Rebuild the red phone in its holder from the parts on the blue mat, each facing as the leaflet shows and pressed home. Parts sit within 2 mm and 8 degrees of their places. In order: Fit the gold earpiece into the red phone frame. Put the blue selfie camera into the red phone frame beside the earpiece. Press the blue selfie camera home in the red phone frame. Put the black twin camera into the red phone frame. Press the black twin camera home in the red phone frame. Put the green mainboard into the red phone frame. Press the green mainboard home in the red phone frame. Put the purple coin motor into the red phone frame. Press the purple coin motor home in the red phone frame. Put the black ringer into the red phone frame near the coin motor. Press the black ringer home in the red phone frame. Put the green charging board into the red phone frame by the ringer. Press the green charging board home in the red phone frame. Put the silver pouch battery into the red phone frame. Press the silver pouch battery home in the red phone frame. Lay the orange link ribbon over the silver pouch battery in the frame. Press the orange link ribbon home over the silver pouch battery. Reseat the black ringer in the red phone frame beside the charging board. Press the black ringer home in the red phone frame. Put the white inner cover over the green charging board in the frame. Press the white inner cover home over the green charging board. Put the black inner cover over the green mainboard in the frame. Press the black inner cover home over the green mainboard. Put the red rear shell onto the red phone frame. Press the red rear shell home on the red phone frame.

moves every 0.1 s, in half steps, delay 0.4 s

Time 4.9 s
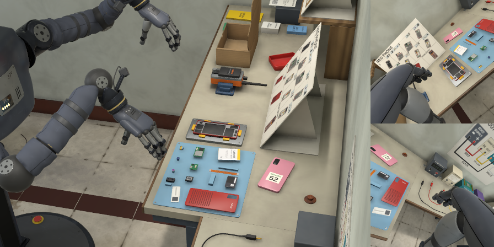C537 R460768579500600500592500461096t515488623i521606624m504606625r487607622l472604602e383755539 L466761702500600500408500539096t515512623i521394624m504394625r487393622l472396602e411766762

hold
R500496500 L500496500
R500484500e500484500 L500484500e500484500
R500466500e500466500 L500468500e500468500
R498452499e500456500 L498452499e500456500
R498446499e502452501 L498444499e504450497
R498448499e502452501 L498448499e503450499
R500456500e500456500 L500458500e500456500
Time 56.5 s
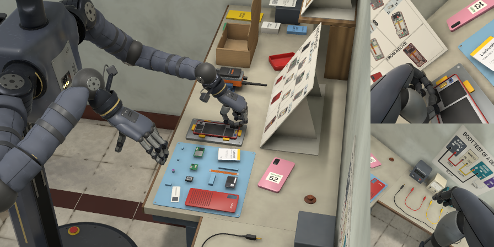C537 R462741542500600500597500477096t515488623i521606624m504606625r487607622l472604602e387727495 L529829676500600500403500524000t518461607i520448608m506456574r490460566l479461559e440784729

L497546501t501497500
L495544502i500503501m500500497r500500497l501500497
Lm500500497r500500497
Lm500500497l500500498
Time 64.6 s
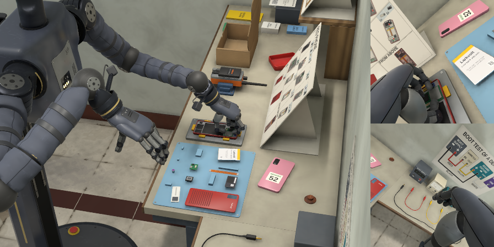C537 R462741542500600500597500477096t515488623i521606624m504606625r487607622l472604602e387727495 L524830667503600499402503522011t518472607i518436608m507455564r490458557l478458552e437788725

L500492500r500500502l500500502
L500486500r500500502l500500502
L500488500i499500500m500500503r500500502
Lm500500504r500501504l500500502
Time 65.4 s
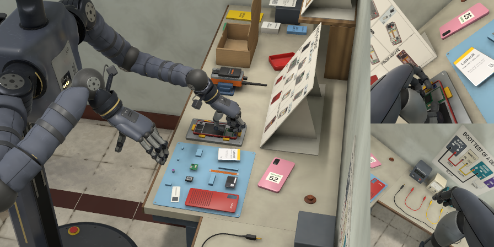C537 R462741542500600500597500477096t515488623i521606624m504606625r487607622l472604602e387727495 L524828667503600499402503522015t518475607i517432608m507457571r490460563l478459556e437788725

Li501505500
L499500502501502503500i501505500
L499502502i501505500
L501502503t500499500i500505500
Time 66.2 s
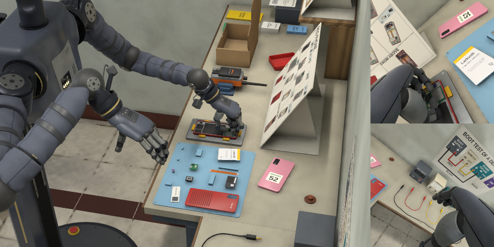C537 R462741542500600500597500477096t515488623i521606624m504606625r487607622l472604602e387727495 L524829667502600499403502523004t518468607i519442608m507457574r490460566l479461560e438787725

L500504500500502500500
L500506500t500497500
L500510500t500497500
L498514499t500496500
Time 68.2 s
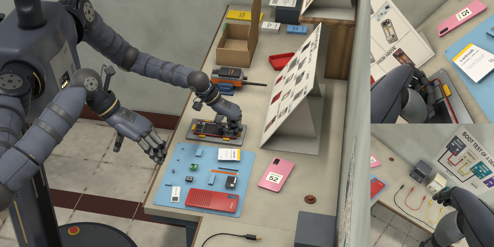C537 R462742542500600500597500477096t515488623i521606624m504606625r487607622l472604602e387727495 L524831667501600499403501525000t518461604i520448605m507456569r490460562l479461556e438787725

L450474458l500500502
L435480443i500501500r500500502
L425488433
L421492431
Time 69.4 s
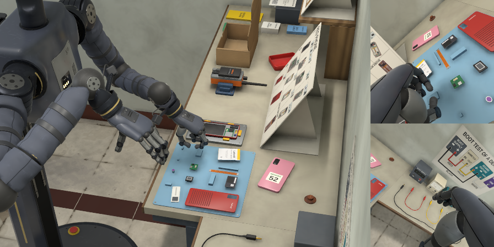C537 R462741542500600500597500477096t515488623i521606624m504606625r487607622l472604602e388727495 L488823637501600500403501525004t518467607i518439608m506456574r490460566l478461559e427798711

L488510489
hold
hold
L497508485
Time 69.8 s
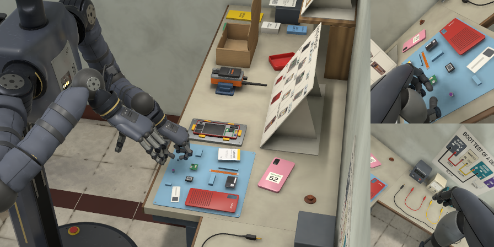C537 R462741542500600500597500477096t515488623i521606624m504606625r487607622l472604602e388727495 L479825628501600500403501525004t518467607i518439608m506456574r490460566l478461559e423801706

L494514469
L493520471
L495522484
L498520495
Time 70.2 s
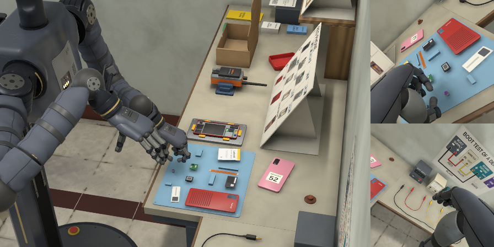C537 R463741542500600500597500477096t515488623i521606624m504606625r487607622l472604602e387727495 L478826627500600500403500525004t518467607i518439608m506456574r490460566l478461559e422801704

L500516500
hold
hold
L500500500
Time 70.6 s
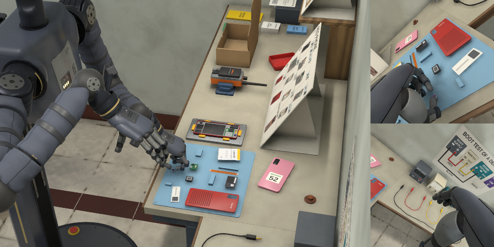C537 R462741542500600500597500477096t515488623i521606624m504606625r487607622l472604602e387727495 L477831622500600500403500525004t518467606i518439608m506456574r490460566l478461559e421802701

hold
Lt500497500i501505500
Lt500496500
hold
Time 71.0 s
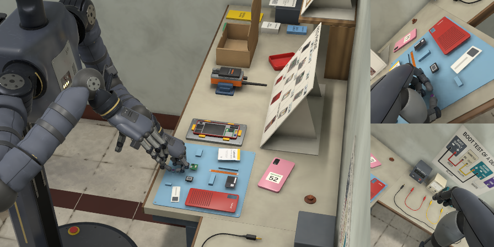C537 R462741542500600500597500477096t515488623i521606624m504606625r487607622l472604602e387727495 L477832623500600500403500525004t518467606i518439608m506456574r490460566l478461559e421802701

Lt500499500
Lt500500498i500503498m500500499r500499499l501500499
Lm500500497r500500497l501500498
Lt500499499i500504499l501500497
Li500503499m500500497r500500497
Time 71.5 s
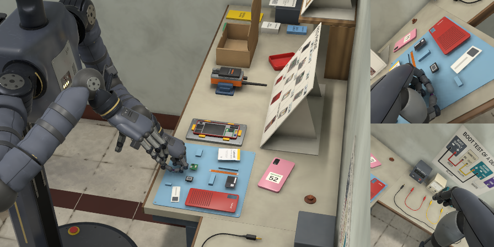C537 R462741542500600500597500477096t515488623i521606624m504606625r487607622l472604602e387727495 L477832623500600500403500525000t518464607i519443608m506456574r490460566l478461559e421802701

Lt500497499m500500497r500500497l500499498
hold
Lm500500498r499499498l500499498
hold
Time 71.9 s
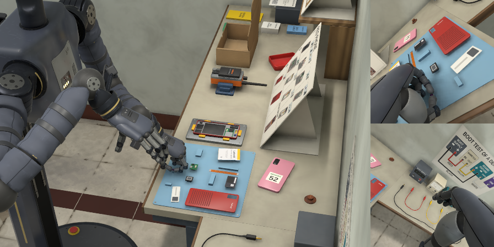C537 R462741542500600500597500477096t515488623i521606624m504606625r487607622l472604602e387727495 L477832623500600500403500525000t518465606i519444608m506456571r491460564l479461557e421802701

L500494500
L501486503
L504478514
L510474528
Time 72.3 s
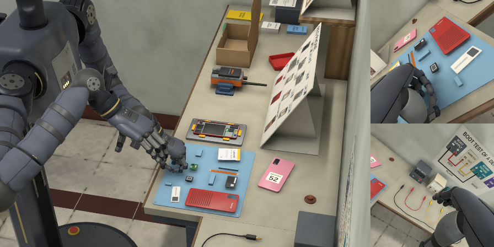C537 R462741542500600500597500477096t515488623i521606624m504606625r487607622l472604602e387727495 L477832623500600500403500525000t518465606i519445608m506456568r490459561l479460554e421802701

L519476549e515488540
L529480570e514480559
L534484586e507474572
L534488593e502468578
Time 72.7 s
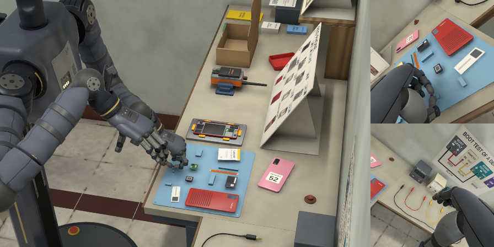C537 R462741542500600500597500477096t515488623i521606624m504606625r487607622l472604602e387727495 L478828625500600500403501525000t518465606i519445608m506456568r490459560l479460554e422801703

L536494594e501464580
L536496594e499460579
L536498594e495454577
L535502596e493450573
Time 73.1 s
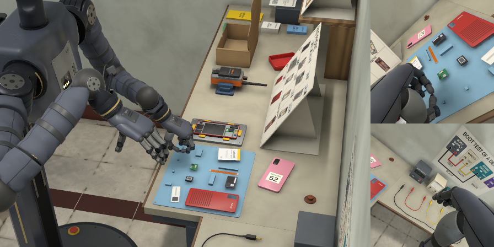C537 R463741542500600500597500477096t515488623i521606624m504606625r487607622l472604602e387727495 L485824643500600500403500525000t517465606i519445608m506456568r490459560l479460554e423796718

L538506595502498501500e493448569
L535508591
L529510577500500500500
L523512560
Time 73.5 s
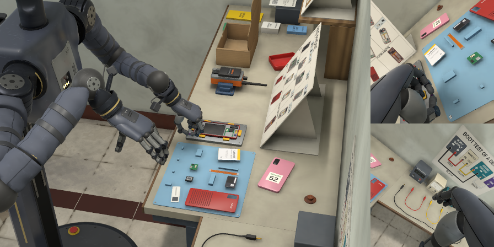C537 R463741542500600500597500477096t515488623i521606624m504606625r487607622l472604602e387727495 L493824663500600500403500525000t517465606i519445608m506456568r490459560l479460554e422787735

L515514540
L508512523
L504508509
hold
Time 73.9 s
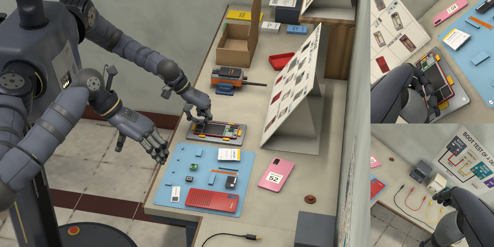C537 R462741542500600500597500477096t515488623i521606624m504606625r487607622l472604602e387727495 L499826679500600500403500525000t517465606i519445608m506456568r490459560l479460554e421777746

hold
hold
L499506497
L499510497
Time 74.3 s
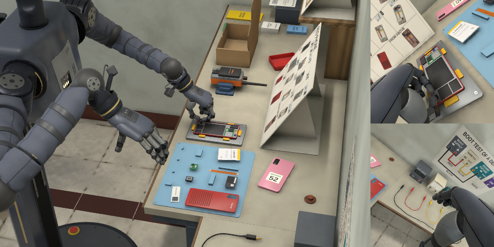C537 R462741542500600500597500477096t515488623i521606624m504606625r487607622l472604602e387727495 L500828683500600500403500524000t517465606i519445608m506456568r490459560l479460554e421776747

L498510499
L498506499
hold
hold
hold
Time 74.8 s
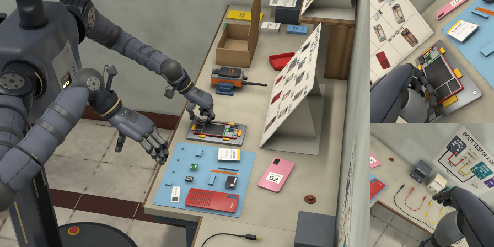C537 R462741542500600500597500477096t515488623i521606624m504606625r487607622l472604602e387727495 L500830682500600500403500524000t517465606i519445608m506456568r490459560l479460554e420776746

L502500501
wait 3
Lt500498499i500501499
Lt500499500i500501500
Lt500502500i500498500
Lt500504500i500497500
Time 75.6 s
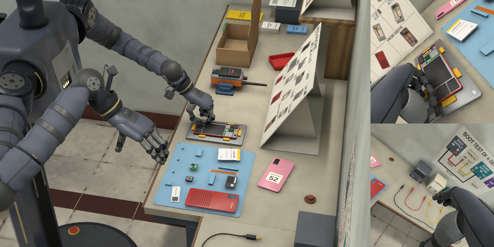C537 R462741542500600500597500477096t515488623i521606624m504606625r487607622l472604602e387727495 L500830682500600500403500524000t517465606i519445608m506456568r490459560l479460554e420777746

Lt500503500i499495500m500500501r500500501l500500501
Lt500501500m500500502r500500502l500500502
L497496501t500499500m500501504r500501503
L495488502r500501503l500500502
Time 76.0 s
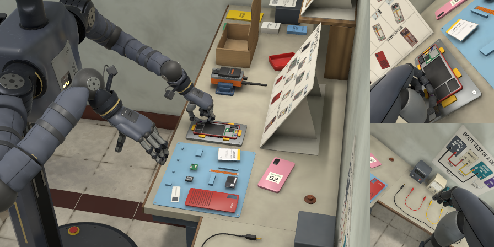C537 R462741542500600500597500477096t515488623i521606624m504606625r487607622l472604602e387727495 L500830682500600500403500524002t517467606i519443608m506456568r490459560l479460554e420777746

L495488502m500500502r500500502
L496492500m500500502r500500502l500500502
hold
L500500500m500499502
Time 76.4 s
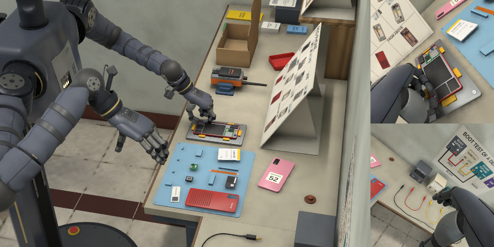C537 R463741542500600500597500477096t515488623i521606624m504606625r487607622l472604602e387727495 L500829682500600500403500524004t517467606i518439608m506457571r490460563l478460557e420776747

Lr500500501l501501501
L495504504
L488512510
L485514510
L493514505
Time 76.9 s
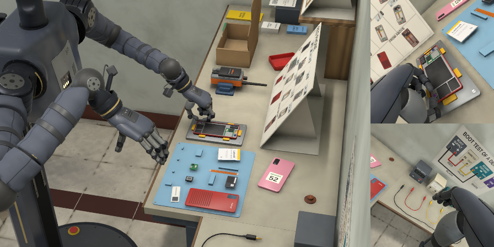C537 R463741542500600500597500477096t515488623i521606624m504606625r487607622l472604602e387727495 L499828683500600500403500524004t517467606i518439608m506457574r490460566l479460559e420776747

L499510502
L500510500
L500512500
L497510501
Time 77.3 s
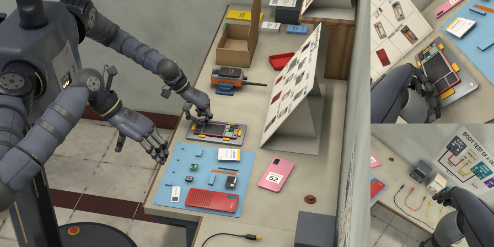C537 R462741542500600500597500477096t515488623i521606624m504606625r487607622l472604602e387727495 L497830684500600500403500524004t517467606i518439608m506457574r490460566l479461559e418775748

Li499498502
hold
Li499498503
Li499497503
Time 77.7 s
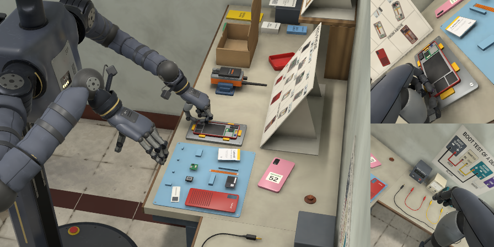C537 R462741542500600500597500477096t515488623i521606624m504606625r487607622l472604602e387727495 L498831684501600500403501524004t517467606i518441606m506457574r490460566l479461559e417775748

hold
Lt500504500i499493503
L497500501t500506500i498489503
L498488499t500505501i498488504
L500478484i498490503
L499472463t500501500i500498500
L494474438i501504498
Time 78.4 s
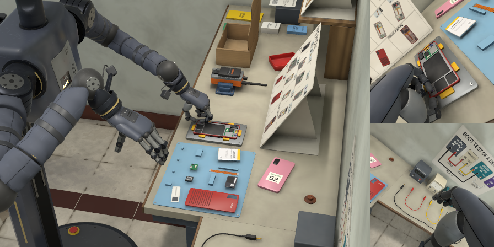C537 R462741542500600500597500477096t515488623i521606624m504606625r487607622l472604602e387727495 L497830684501600500403501524009t517470606i518436607m506456574r490460566l479461559e417775748

L491480418i501505498
L491486407
L493490403
L492494400
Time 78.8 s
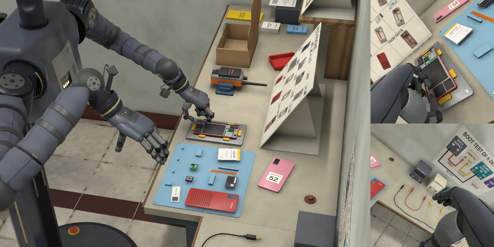C537 R462741542500600500597500477096t515488623i521606624m504606625r487607622l472604602e387727495 L497826677500600500403500524015t517473606i517429609m506456574r490460566l479461559e420779744

L491496402
L491498402
L491500402e527530415
L489502401e526524417
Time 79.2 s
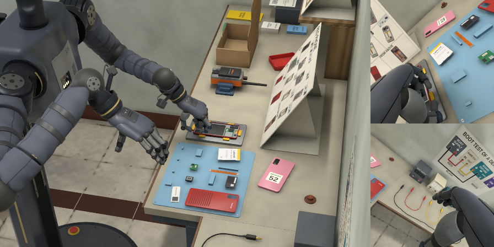C537 R463741542500600500597500477096t515488623i521606624m504606625r487607622l472604602e387727495 L494823653500600500403500524014t517473606i517432608m506456574r490460566l479461559e426790728

L490504404
L493506415
L493508428
L495510450
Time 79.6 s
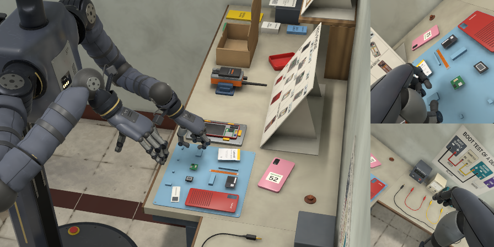C537 R462741542500600500597500477096t515488623i521606624m504606625r487607622l472604602e388727495 L492823635500600500403500524014t517473606i517432608m506456574r490460566l479461559e431797709

L496512469
L499510486
hold
hold
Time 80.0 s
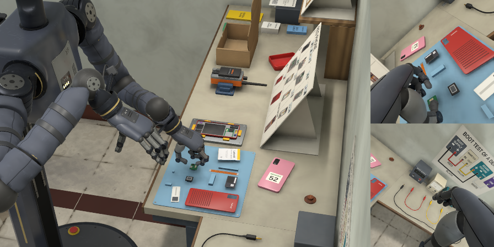C537 R462741542500600500597500477096t515488623i521606624m504606625r487607622l472604602e388727495 L491825619500600500403500524014t517473606i517432608m506456574r490460566l479461559e433800695

hold
L495506484
L492514468
L493518471
L497520485
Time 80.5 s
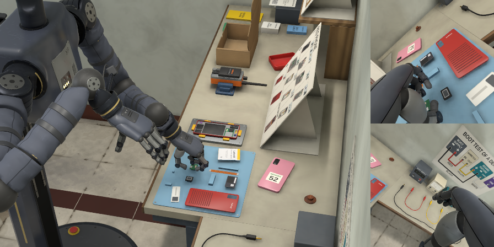C537 R462741542500600500597500477096t515488623i521606624m504606625r487607622l472604602e388727495 L491826617500600500403500524014t517473606i517432608m506456574r490460566l479461559e433800694

L497520496
L500516500
L500510500
hold
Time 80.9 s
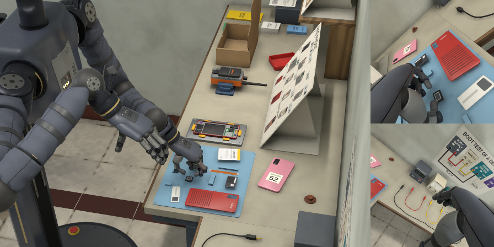C537 R462742542500600500597500477096t515488623i521606624m504606625r487607622l472604602e388727495 L490829612500600500403500524014t517473606i517432608m506456574r490460566l479461559e432800690

hold
hold
Lt500498500i500504500
Lt500497500i500505500
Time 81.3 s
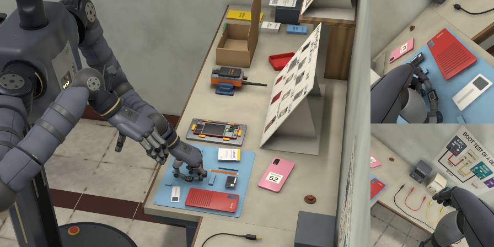C537 R462741542500600500597500477096t515488623i521606624m504606625r487607622l472604602e388727495 L489832612500600500403500524014t517473606i517432608m506456574r490460566l479461559e431801690

Lt500497500i501505500
Lt500497500i501505500
Lt500499500i501505500
Lt500500499i500502498
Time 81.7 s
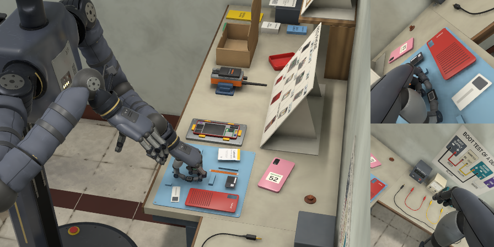C537 R462741542500600500597500477096t515488623i521606624m504606625r487607622l472604602e388727495 L489832612500600500403500524011t517472606i517435608m506456574r490460566l479461559e431801690

Lt500498498i500504497m500500497r500500497l500500498
Li500503498
Lt501496498i501505498m500500497r500500497l501500497
Lm500500497r500500497
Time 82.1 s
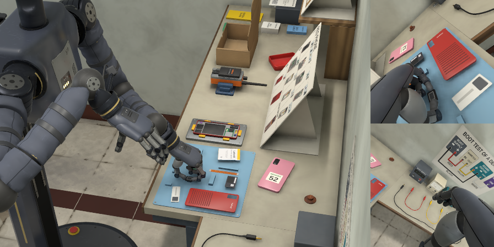C537 R462741542500600500597500477096t515488623i521606624m504606625r487607622l472604602e388727495 L489832612500600500403500524009t517471607i518438609m506456574r490460566l479461559e431801690

Lt500496498m500500497r500500497l501499498
Lm500500497r500500497l500500498
hold
L502500501m500500497r500499498l500499498
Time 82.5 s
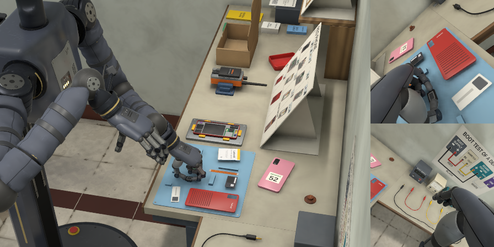C537 R462741542500600500597500477096t515488623i521606624m504606625r487607622l472604602e388727495 L489832612500600500403500524009t518471607i518438608m506456570r490461562l479461556e431801690

L502494501
L501486503
L501476514m500499499r500499499l500499499
L503472533e507494529
L507474560e506492553
